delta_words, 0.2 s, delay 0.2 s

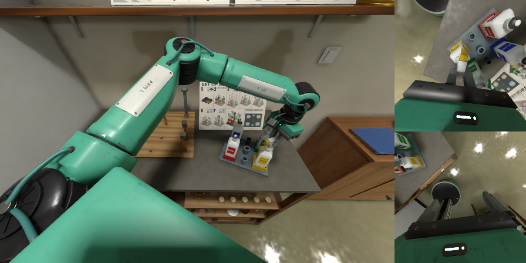R 512 195 88, 0 100 0, 87 0 -49, 110. L 316 424 353, 1 100 0, -31 0 95, 16. Base. Head 29 46. Camera 1487, 0 72 70, 100 0 0

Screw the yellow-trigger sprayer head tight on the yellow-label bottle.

R right 0 tipaway 0 L left 1 down 1 cw 55 tipleft 1 close 16 B500500500
